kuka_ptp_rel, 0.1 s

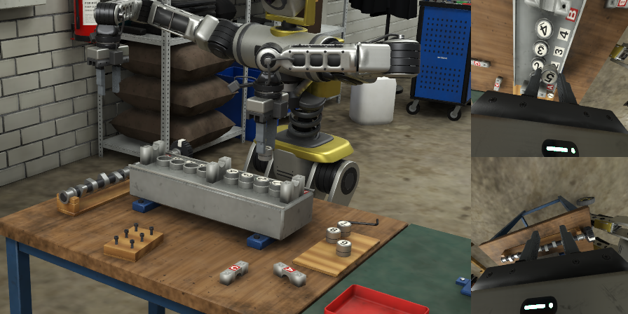R joints 133 70 -124 109 -75 92 -55, 390 -350 227, 0 0 -100, -100 0 0, 40. L joints 114 54 -108 114 104 -87 -25, 396 223 199, 0 0 -100, -99 -13 0, 32. Torso joints 395. Base. Camera 1742 1293 738, -72 -62 -31, -66 75 4

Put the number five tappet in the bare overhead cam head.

R: PTP_REL {A1 -0.05, A2 0.03, A3 -0.03, A4 0.03, A5 -0.05, A6 -0.07, A7 0.00}
L: PTP_REL {A1 -0.83, A2 -4.62, A3 0.56, A4 -2.47, A5 0.54, A6 0.85, A7 1.97}
L: GRIP(25.6)
